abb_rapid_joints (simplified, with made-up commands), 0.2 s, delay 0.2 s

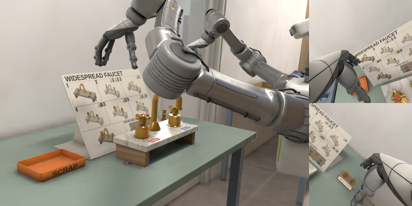R joints 81 72 -32 105 -100 103 -133, 559 -254 265, 0 0 -100, 100 0 0, 104, tips 9 -10 133, 25 112 135, 7 113 135, -11 113 131. L joints 93 71 -49 110 84 -97 60, 626 247 320, 0 0 -100, -100 0 0, 104, tips 9 10 133, 25 -112 135, 7 -113 135, -11 -113 131. Torso joints 555. Base. Camera 59 1193 428, 41 -89 -21, -90 -43 5
T_ROB_R: MoveAbsJ [81.0,71.5,-32.3,104.6,-100.3,102.9,-133.2], v10, fine, tool0;
T_ROB_R: g_MoveTo 103.7;
T_ROB_R: Set_thumb [8.8,-9.9,133.1];
T_ROB_R: Set_index [24.9,112.2,134.9];
T_ROB_R: Set_middle [6.5,112.7,135.4];
T_ROB_R: Set_ring [-11.4,113.1,131.4];
T_ROB_L: MoveAbsJ [93.5,70.9,-49.0,110.5,84.1,-97.1,59.7], v10, fine, tool0;
T_ROB_L: g_MoveTo 103.7;
T_ROB_L: Set_thumb [8.8,10.0,133.1];
T_ROB_L: Set_index [24.9,-112.4,134.9];
T_ROB_L: Set_middle [6.5,-112.6,135.3];
T_ROB_L: Set_ring [-11.3,-113.2,131.3];
Set_torso [555.4];
Set_base [0.0,0.0,0.0];

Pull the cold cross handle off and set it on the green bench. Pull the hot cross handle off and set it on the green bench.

Set_base [-9.0,80.7,-4.4];
